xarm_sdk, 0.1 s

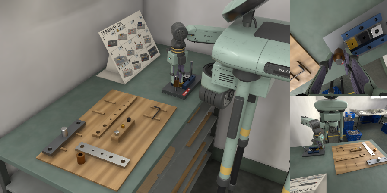R 480 -155 941, 0 -1 -100, -50 -87 1, 28. Base. Camera -77 1091 1707, 43 -72 -54, -86 -51 1
arm.set_servo_cartesian([479.7, -155.0, 940.5, 179.6, 0.0, -30.1])
arm.set_gripper_position(196)
base.move(0.0, 0.0, 0.0)

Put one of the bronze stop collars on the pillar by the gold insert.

arm.set_servo_cartesian([479.7, -155.1, 916.1, 179.6, -0.2, -30.1])
arm.set_gripper_position(115)
base.move(-0.2, 0.0, 0.0)
